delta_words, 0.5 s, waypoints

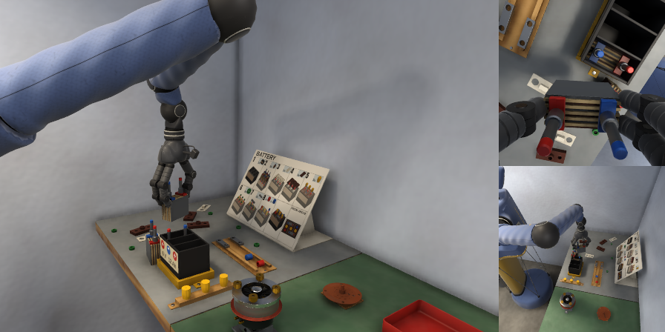R -223 354 1099, -1 100 1, -53 0 -85, 74, tips 0 -49 176, 15 48 178, -15 48 178. Base. Camera 558, 0 23 97, 100 -1 0

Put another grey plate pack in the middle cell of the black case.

R right 39 near 97 tipnear 1 cw 22 close 15t500537490i500470494m500469494 B500500500
